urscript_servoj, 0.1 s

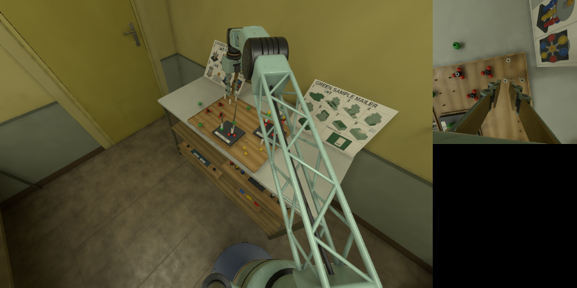R joints -31 72 35 0 74 -22, 968 552 116, -2 -1 -100, 79 -61 -1, 26. Torso joints 163. Base. Camera 48 241 784, 54 25 -80, 42 -91 0
servoj([-0.5326, 1.2574, 0.6088, -0.0018, 1.2950, -0.3827])
rq_move(217)
set_torso([0.163])
set_base([0.000, 0.000, 0.0000])

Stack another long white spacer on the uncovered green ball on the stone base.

servoj([-0.5327, 1.2661, 0.6454, -0.0029, 1.2306, -0.3819])
set_base([0.000, 0.000, 0.0003])
